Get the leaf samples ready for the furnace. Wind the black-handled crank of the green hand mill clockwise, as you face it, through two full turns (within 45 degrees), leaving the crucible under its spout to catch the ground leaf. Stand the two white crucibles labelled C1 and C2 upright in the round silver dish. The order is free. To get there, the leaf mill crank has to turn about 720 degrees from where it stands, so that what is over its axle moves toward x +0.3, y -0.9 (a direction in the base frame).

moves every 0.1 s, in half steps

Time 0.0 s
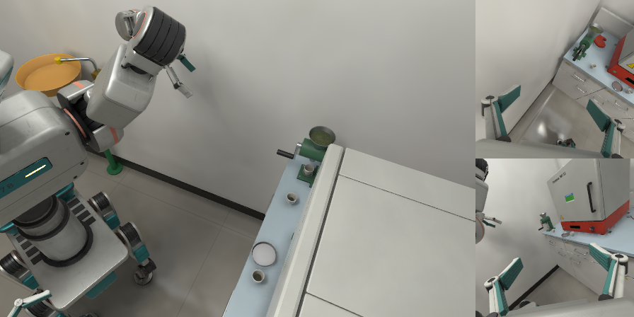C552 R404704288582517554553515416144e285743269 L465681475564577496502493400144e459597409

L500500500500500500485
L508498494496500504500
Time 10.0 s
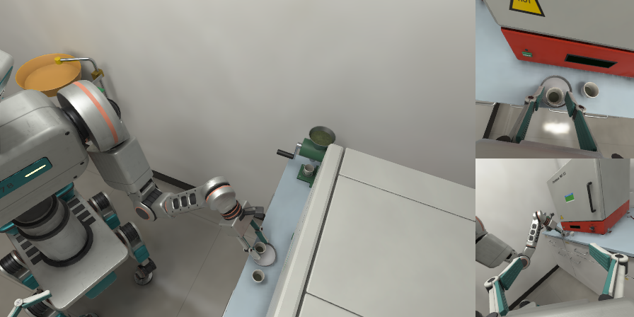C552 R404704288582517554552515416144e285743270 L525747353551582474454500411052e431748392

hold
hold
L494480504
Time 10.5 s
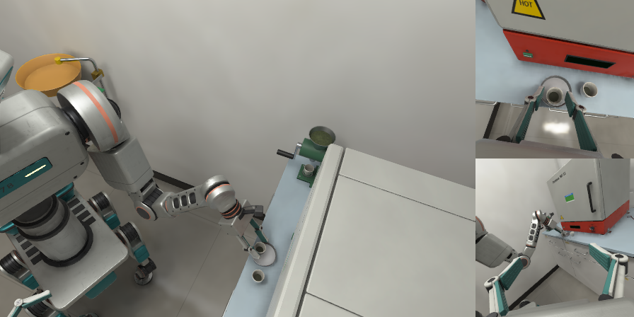C552 R404704288582517554553515416144e285743270 L524745353551582474454500411052e432748392

L474428494496518496511
L478442472494534492500
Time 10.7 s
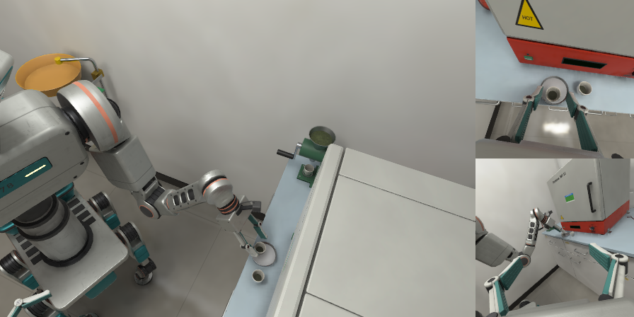C552 R404704288582517554553515416144e285743270 L523741353551581472453500412057e435747394

L484466450494548490503
L486484430498554496500
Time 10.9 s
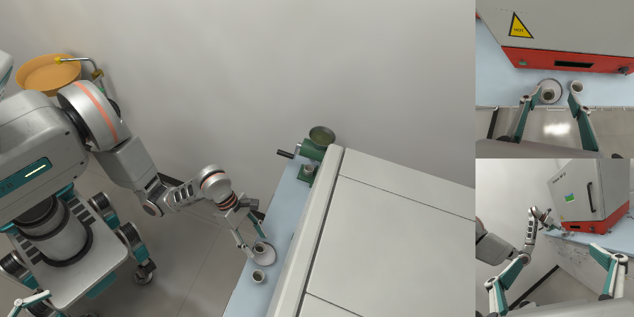C552 R404704288582517554553515416144e285743270 L521735350550579465442500418066e437747395

L486490422504550504500
L486490432508538510500
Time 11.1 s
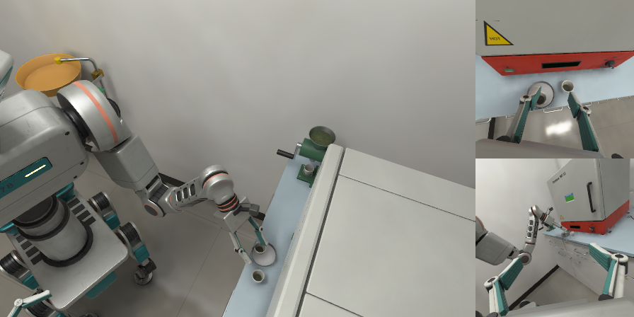C552 R404704288582517554552515416144e285743270 L520735344544579458431500428066e439746394

L488490448510526510500
L490494470508514508500
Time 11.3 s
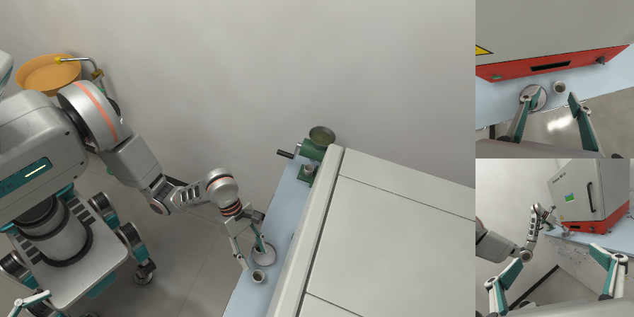C552 R404704288582517554552515416144e285743270 L519734339538582457425500434066e444743395

hold
hold
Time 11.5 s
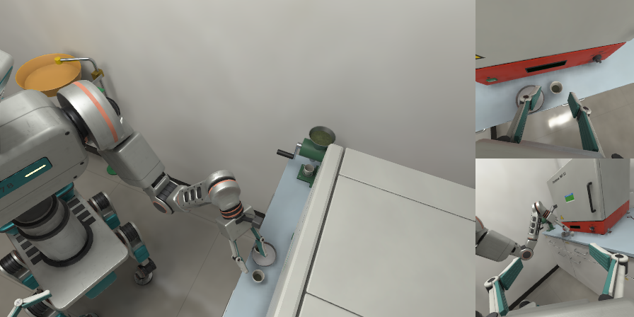C552 R404704288582517554552515416144e285743270 L518734338536583458424500436066e447742395

hold
hold
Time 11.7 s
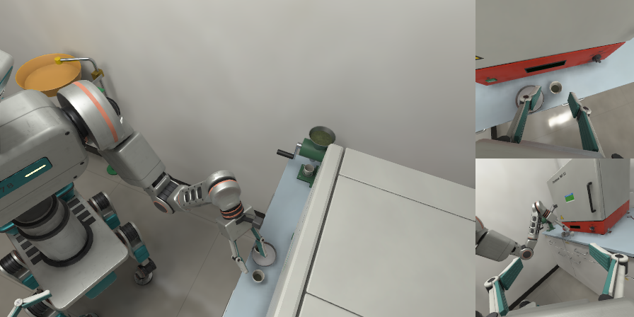C552 R404704288582517554552515416144e285743270 L518733338536583458423500436066e447742395

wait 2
L504516492500500500497
L510536484500500500494
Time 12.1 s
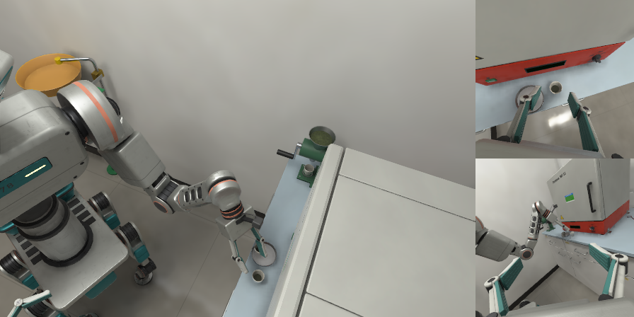C552 R404704288582517554552515416144e285743270 L518734337536583458423500436066e447742395

L516556474
L522566470
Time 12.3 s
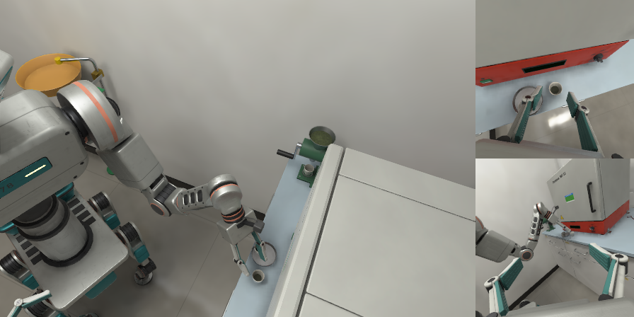C552 R404704288582517554552515416144e285743270 L519738336535583458423500436060e444743392

L522564470
L518554476
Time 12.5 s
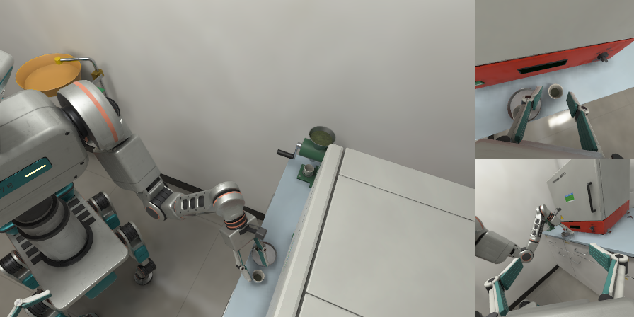C552 R404704288582517554552515416144e285743269 L521743333535584458423500436060e440743389

L512536482
hold
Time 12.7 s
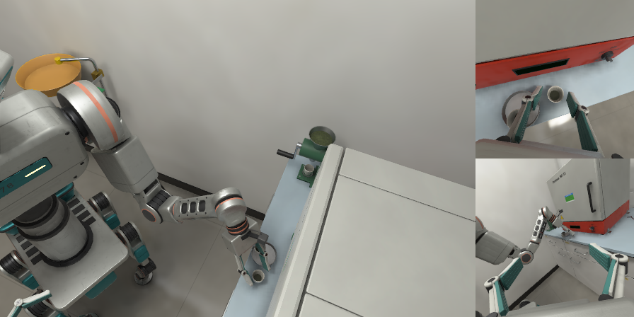C552 R404704288582517554552515416144e285743269 L522746332535584458423500436060e438743387

hold
hold
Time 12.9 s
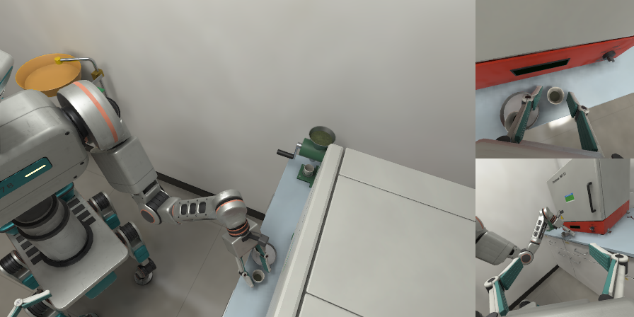C552 R404704288582517554552515416144e285743269 L523747331535583458423500436060e437743386

hold
L500500500500500500471
hold
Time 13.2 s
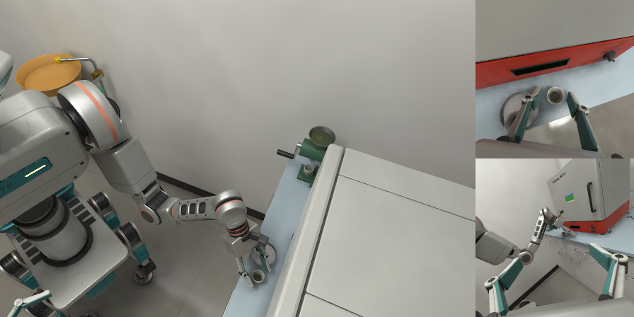C552 R404704288582517554552515416144e285743270 L523747331536583458423500436060e437743386

hold
hold
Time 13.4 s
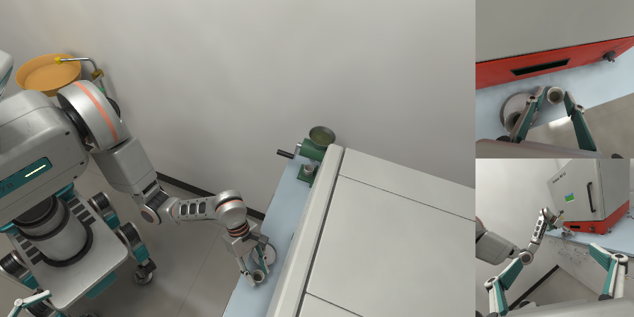C552 R404704288582517554552515416144e285743270 L523747331536583458423500436047e437743386

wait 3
L500500500500500500495
hold
hold
L496482504
